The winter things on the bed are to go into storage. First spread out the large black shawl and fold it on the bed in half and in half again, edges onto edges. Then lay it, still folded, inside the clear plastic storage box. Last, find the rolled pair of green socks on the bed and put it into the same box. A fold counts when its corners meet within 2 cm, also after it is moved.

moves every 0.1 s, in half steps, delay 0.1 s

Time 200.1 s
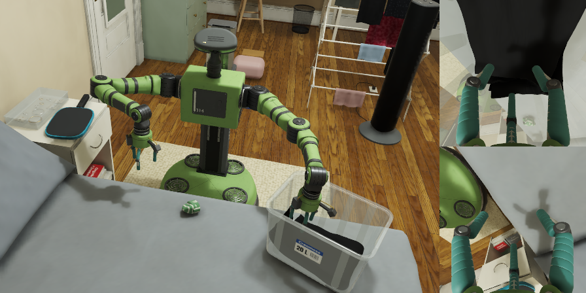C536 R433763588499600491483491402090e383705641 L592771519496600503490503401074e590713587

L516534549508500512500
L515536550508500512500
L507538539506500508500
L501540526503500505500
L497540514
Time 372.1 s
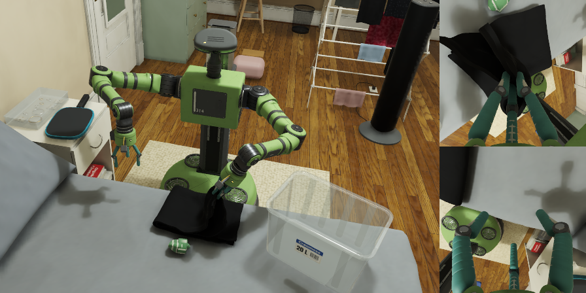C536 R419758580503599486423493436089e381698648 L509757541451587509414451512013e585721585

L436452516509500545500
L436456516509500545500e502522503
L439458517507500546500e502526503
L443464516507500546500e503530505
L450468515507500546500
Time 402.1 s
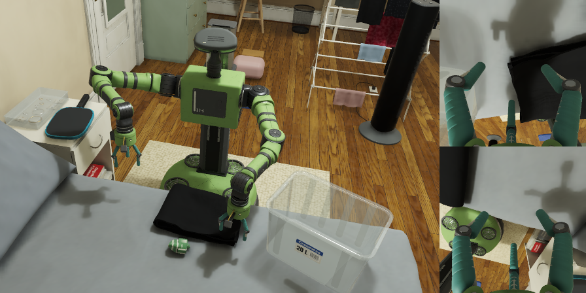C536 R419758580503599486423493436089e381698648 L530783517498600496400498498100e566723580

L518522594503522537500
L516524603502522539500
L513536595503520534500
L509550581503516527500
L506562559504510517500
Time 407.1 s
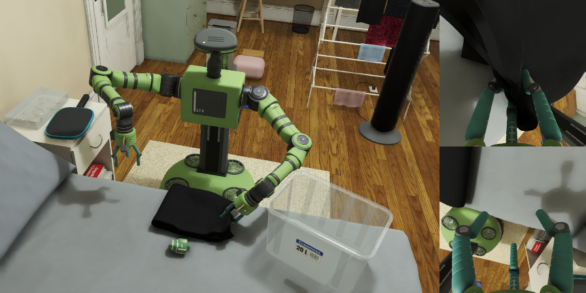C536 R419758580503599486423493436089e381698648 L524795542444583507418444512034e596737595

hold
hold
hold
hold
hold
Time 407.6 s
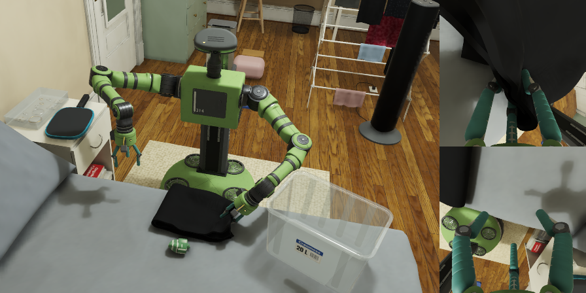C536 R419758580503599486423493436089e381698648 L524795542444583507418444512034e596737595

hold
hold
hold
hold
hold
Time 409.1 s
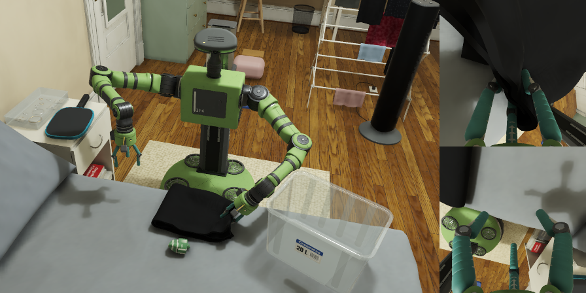C536 R419758580503599486423493436089e381698648 L524795542444583507418444512034e596737595

hold
hold
hold
hold
hold
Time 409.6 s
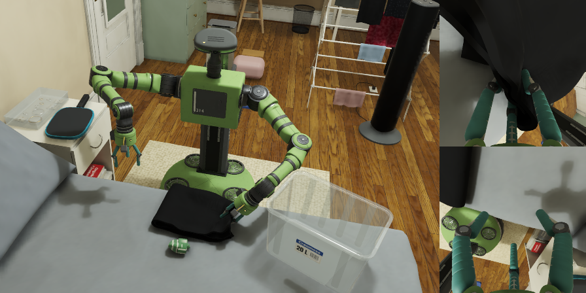C536 R419758580503599486423493436089e381698648 L524795542444583507418444512034e596737595

hold
hold
hold
hold
hold
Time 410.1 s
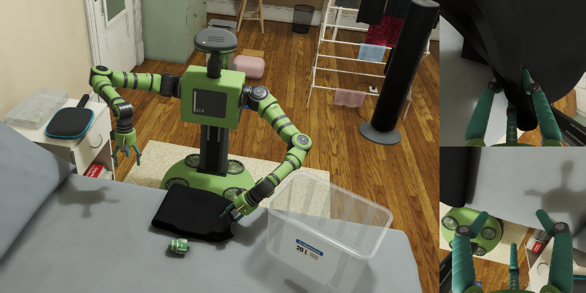C536 R419758580503599486423493436089e381698648 L524795542444583507418444512034e596737595

hold
hold
hold
hold
hold
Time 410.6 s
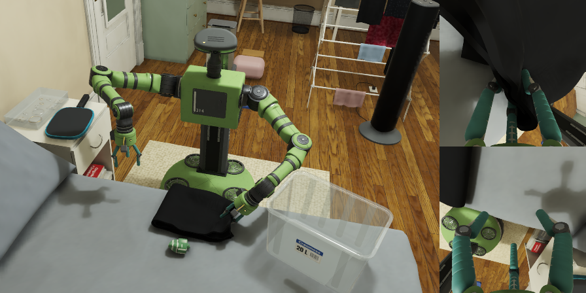C536 R419758580503599486423493436089e381698648 L524795542444583507418444512034e596737595

hold
hold
L497476502499500491500
L492446506499500484500
L488412508499502477500
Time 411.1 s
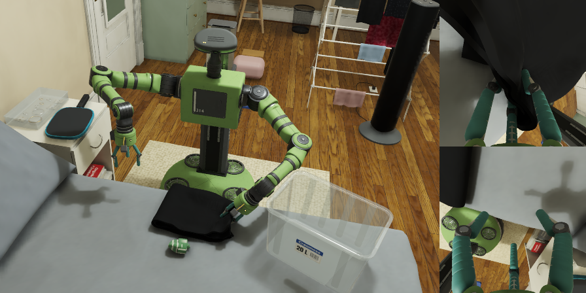C536 R419758580503599486423493436089e381698648 L524792543447585506416447513033e597735594

L486396507499502474500
L486388507498500472500e479432473
L484392508497500471500
L487408506498500475500
L490432507497500481500
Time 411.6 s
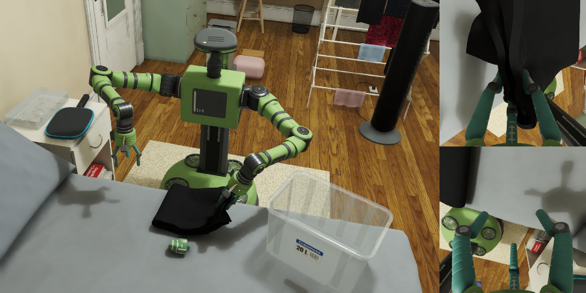C536 R419758580503599486423493436089e381698648 L520770545465593505408465514032e592722589

L495462503498500489490
L498482501
hold
hold
hold
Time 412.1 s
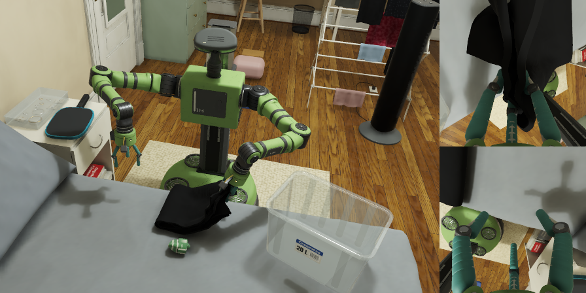C536 R419758580503599486423493436089e381698648 L520765545469595504406469514031e590720588

hold
hold
L495456503494500492500
L490410507487498485500
L485370510481498479500
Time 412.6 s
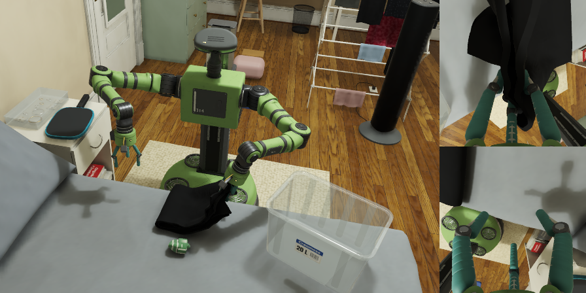C536 R419758580503599486423493436089e381698648 L519759545472596501405472515031e589717587

L486362512480498477500e470416491
L488364511480498477500
L487366509481498479500
L485366510481496479500
L487370509482494481500e455408509
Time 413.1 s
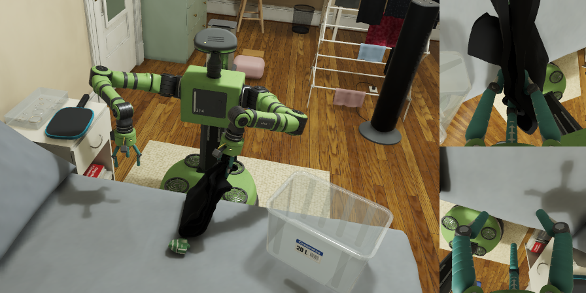C536 R419758580503599486423493436089e381698648 L516730547487598487402490515031e581699585

L493384507483486485500e465402519
L499398503483478492500e478406529
L506418498484468498500e490428528
L511430495484462506500e497450524
L514440493487456509490e501464519
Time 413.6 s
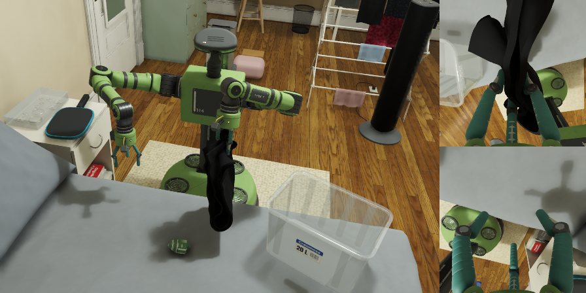C536 R419758580503599486423493436089e381698648 L516709548497597474400496499030e576682590

L514442493485454510500e501468519
L514442493485454510500e500458524
L514442493485454510500e497456528
L514440493485454510500e495458528
L516442492483452511500e491466523
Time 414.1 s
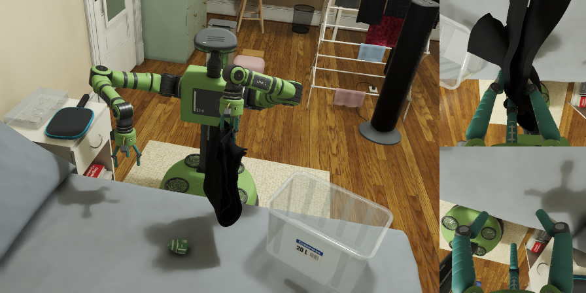C536 R419758580503599486423493436089e381698648 L519697546500593464406488467028e576674595

L516442492483452511490e491466523
L519444489483454511500e493462529
L524446489483454511500e496462529
L530448487482454512500e498470526
L536452485482454512500e502478521
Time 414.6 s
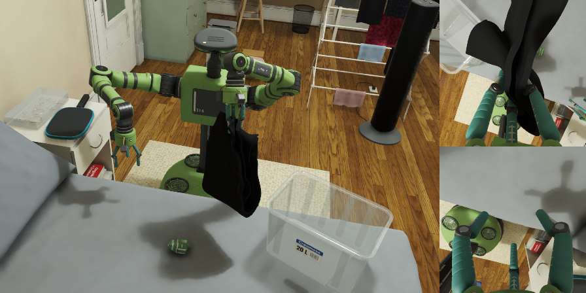C536 R419758580503599486423493436089e381698648 L524685544507589454424475440027e574666600

L539454483482456512500e502484518
L542456484482456512500e501484516
L542456484481456511500e500486514
L542456484481454511500e497484514
L541456482481454511500e495484513
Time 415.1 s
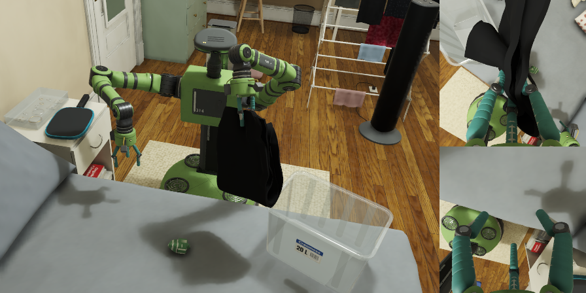C536 R419758580503599486423493436089e381698648 L532676540515583447448461424026e575663604

L541456482479454512500e492484513
L544456483479454512500
L548460482479456512500
L556464479479456512500
L569474473478456510500
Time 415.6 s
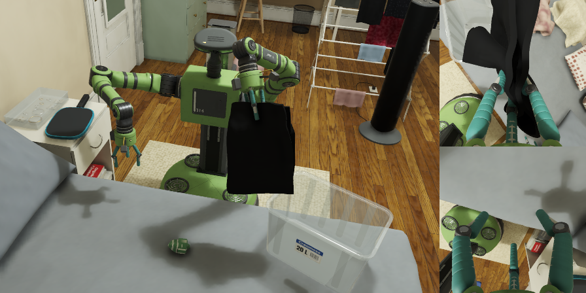C536 R419758580503599486423493436089e381698648 L542667536526577442478446419026e574661606

L580482468476456511500
L586488464476458511500
L591490463473458511500e527508504
L591490463473458511490e524508503
L592490465473458511500e521508503
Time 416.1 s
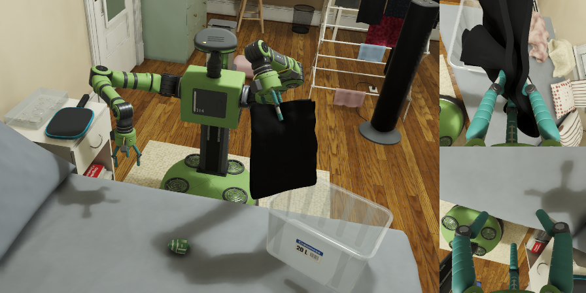C536 R419758580503599486423493436089e381698648 L560664528539569439507432427026e578662606

L594490464473458511500e518510498
L595492462473458511500
L599494460472458509500
L603494460472458509500
L611496457471460507500
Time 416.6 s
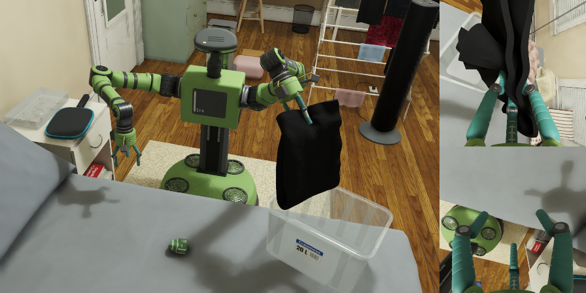C536 R419758580503599486423493436089e381698648 L580663520552562441532422446025e581665605

L615498456471460507500
L611508457475462505500
L603524460478466507500
L582552464490474509500
L565580468499482513500
